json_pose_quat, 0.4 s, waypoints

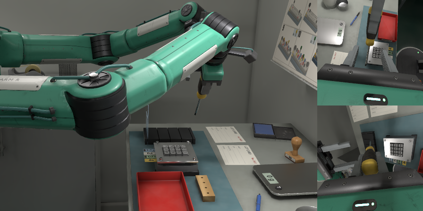R 718 -1 256, 2 64 -77, -1 -77 -64, 29. L 717 75 261, -1 -69 -72, -100 1 0, 55. Base. Camera 484 -1105 559, 10 95 -31, 100 -9 3
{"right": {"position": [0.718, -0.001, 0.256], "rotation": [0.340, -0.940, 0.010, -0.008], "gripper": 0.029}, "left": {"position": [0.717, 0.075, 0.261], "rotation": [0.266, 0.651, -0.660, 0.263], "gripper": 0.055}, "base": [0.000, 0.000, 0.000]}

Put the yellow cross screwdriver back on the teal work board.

{"right": {"position": [0.719, 0.002, 0.257], "rotation": [0.356, -0.934, 0.002, -0.008], "gripper": 0.019}, "left": {"position": [0.718, 0.031, 0.226], "rotation": [0.266, 0.651, -0.659, 0.265]}}
